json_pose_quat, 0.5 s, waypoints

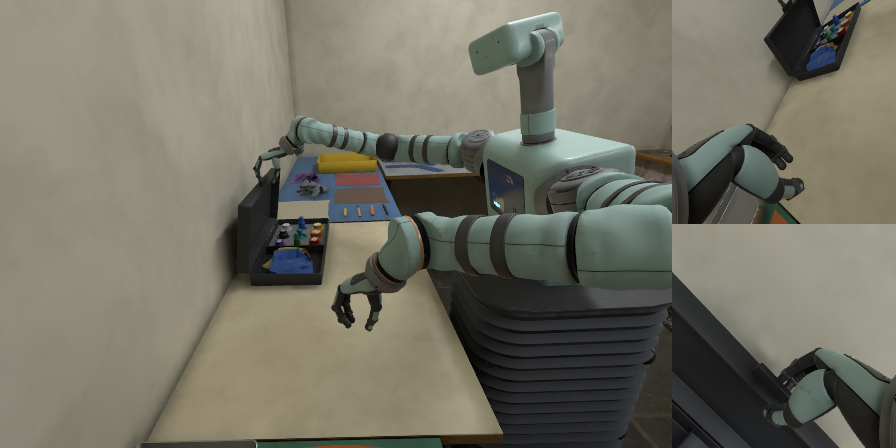R 738 -331 265, 23 -1 -97, 97 -2 23, 27, tips 13 20 105, 18 59 106, 3 59 106. L 472 275 162, 0 0 -100, -87 49 0, 22, tips 13 -22 104, 17 -57 105, 4 -57 105. Base. Camera 491 771 548, 2 -93 -38, -100 -1 -4
{"right": {"position": [0.738, -0.331, 0.265], "rotation": [0.083, 0.711, 0.694, 0.081], "gripper": 0.027, "thumb": [0.013, 0.020, 0.105], "index": [0.018, 0.059, 0.106], "middle": [0.003, 0.059, 0.106]}, "left": {"position": [0.472, 0.275, 0.162], "rotation": [0.001, 0.504, -0.864, 0.000], "gripper": 0.022, "thumb": [0.013, -0.022, 0.104], "index": [0.017, -0.057, 0.105], "middle": [0.004, -0.057, 0.105]}, "base": [0.000, 0.000, 0.000]}

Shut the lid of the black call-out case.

{"right": {"position": [0.742, -0.331, 0.265], "rotation": [0.088, 0.710, 0.693, 0.086], "gripper": 0.000, "thumb": [0.015, 0.045, 0.096], "index": [0.017, 0.037, 0.099], "middle": [0.004, 0.049, 0.102]}, "left": {"middle": [0.004, -0.057, 0.106]}}
